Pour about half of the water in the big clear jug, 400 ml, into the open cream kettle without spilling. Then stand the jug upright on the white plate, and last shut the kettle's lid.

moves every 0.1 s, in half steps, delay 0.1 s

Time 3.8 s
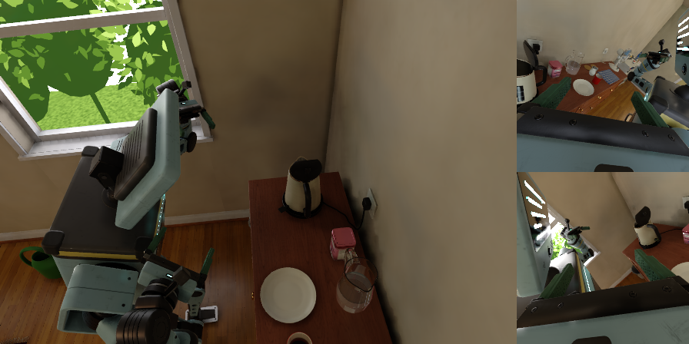C548 R446660344516524596587543475110e451719268 L436672455556522420426471440110e397734516

hold
R502506500e494504489 L502506500
R506520501500500502500e483512470 L504520501500500502500e497516504
R506536499e477522457 L504534499e497530508
R502546498500500502500e478532455 L502544498500500502500e499540508
R500552500e477538459 L500552500e502550502
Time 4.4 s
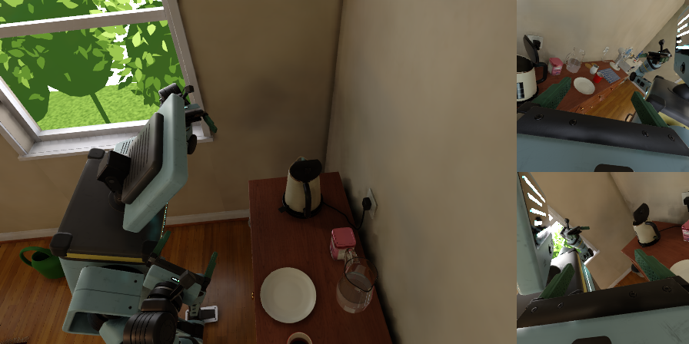C548 R447666344516525596586544474110e448722263 L437678455556523420426470440110e396738517

R498546502e480536468 L500548500e502548502
R498540500e486532475 L500542500e501542504
R498536500e490528478 L498538500e503536507
R498538500e488530479 L498540500e503538505
R498538500500500498500e485528481 L498536500500500498500e503536505
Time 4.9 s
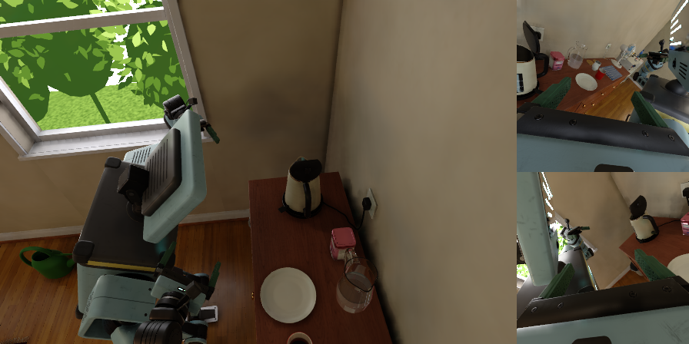C548 R447678344516525596586544474110e443731255 L437690455556523420426469440110e397750518

R498536500e485528481 L498536500e503536505
R498538500e481528480 L498538500e502540502
R496536499e479526480 L498538500e502538502
R496530499500500498500e477518480 L498530500500500498500e501530506
R498518500e477506480 L496518499e500518510
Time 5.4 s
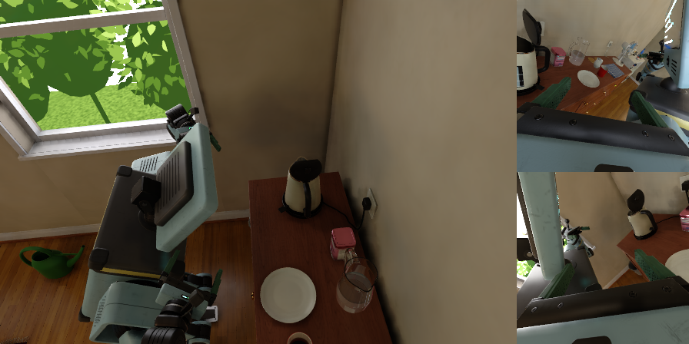C548 R446689344516524596586544474110e438739249 L436700455556523420426470439110e397761518

R498506500e481496484
Re489496494
hold
hold
hold
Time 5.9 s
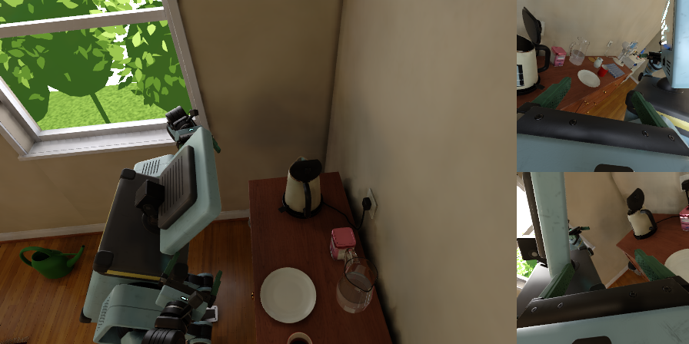C548 R446690344516524596587543474110e434739246 L436701455556522420426471439110e397763520

R500500500 L516504501500502500500
L534506502500502498500
L558512503500504498500
L581516501503504496500
L594520495503502496500
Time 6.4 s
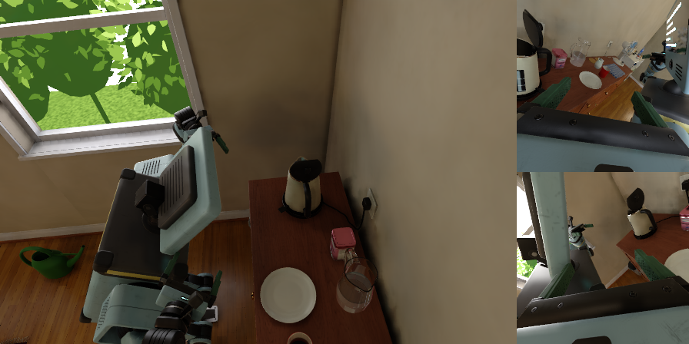C548 R446690344516524596587543474110e434739246 L445703455554522419424472441110e398763519

L599522490503500496500
L599522482503500494500
L597524473503496494500
L594524465503492496500e519458516
L590524456503490494500
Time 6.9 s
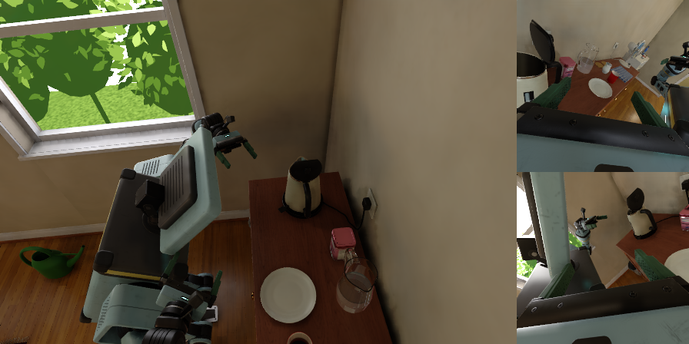C548 R446690344516524596587543474110e434739246 L471709450555523420423476441110e400757522

L580524452503488494500e530450512
L570522452503488496500e556484494
L567522443504486499500e583510479
L569524434504482499500e598518463
L566524427504480499500e605522448
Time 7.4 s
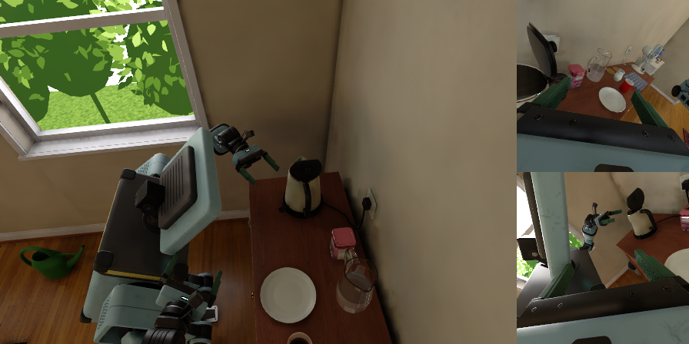C548 R446690344516524596587543474110e434739246 L492716436564524427429481432110e414750522

L563522422506478499500
L560522420506478499500
L558522419506476499500
L556524419506476499500
R500500500 L554524418506476499500
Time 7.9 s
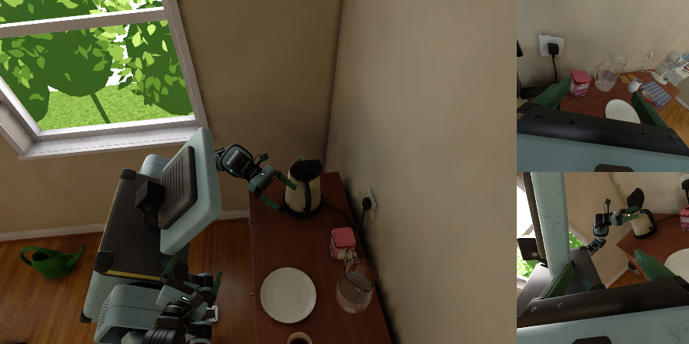C548 R446690344516524596587543474110e434739246 L509722414577528442444486418110e442756504

L554526418506476499500
L554526418506476499500
L546524427504478499500
L537520442502482498500
L530516449502484498500e530482451
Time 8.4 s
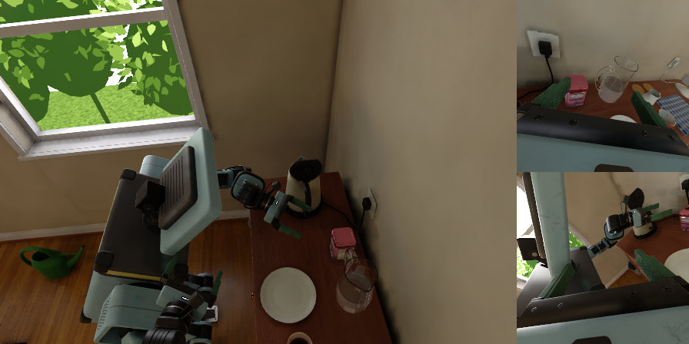C548 R446690344516524596587543474110e434739246 L522729393587530461461491408110e460760478

L528516450502486498500e537424487
L530516451501486496500e541376508
L532516457501486496500e535368496
L530518457501488496500e529378473
L535522443503486494500e526386438
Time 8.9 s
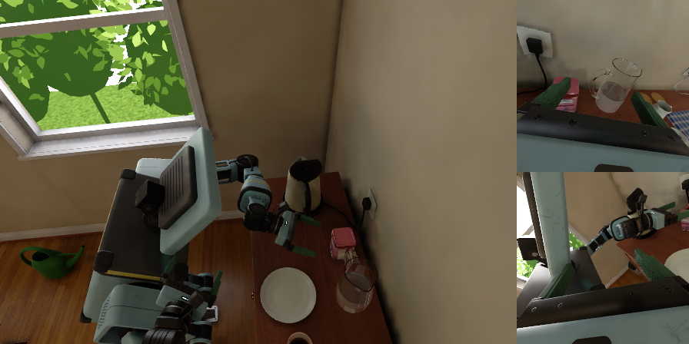C548 R446690344516524596587543474110e434739246 L530734380592527473474494404110e469738471

L544526429503482492500e523402398
L547520423504480491500e516434383
L542522426504482491500e507464377
L529512440504486491500e499480398
L518504457503490492500e495490430
